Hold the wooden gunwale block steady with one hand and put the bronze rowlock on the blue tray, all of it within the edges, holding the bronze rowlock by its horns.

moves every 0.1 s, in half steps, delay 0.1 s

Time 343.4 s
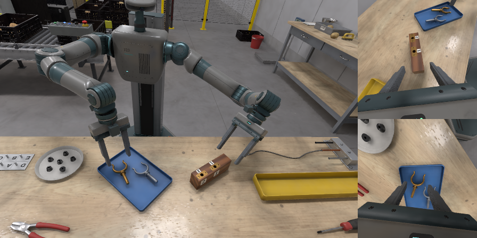C539 R454653370515597482576500564071e378588436 L563650379453581465441500580086e600636477

R483434534 L522446521
L510472510
R496490508
hold
hold
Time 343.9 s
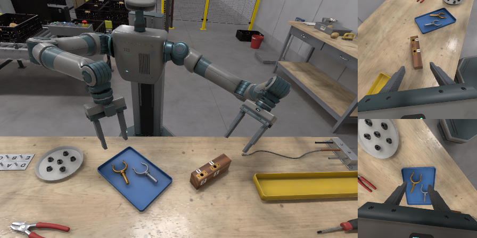C539 R451640375515597482576500565071e373581438 L568639383453581465441500580086e602631478

hold
hold
hold
hold
hold
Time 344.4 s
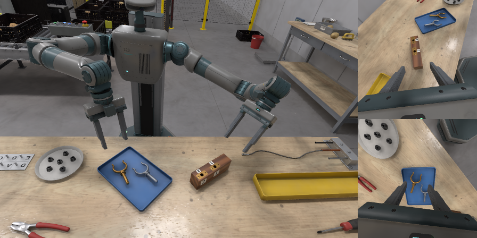C539 R451640375515597483576500565071e373580438 L568639383453581465441500581086e602631478

hold
hold
hold
hold
hold
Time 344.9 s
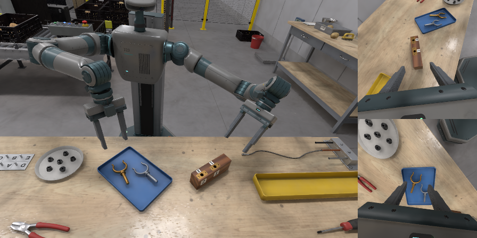C539 R451640375515597483576500565071e373580438 L568639383453581465441500581086e602631478

done
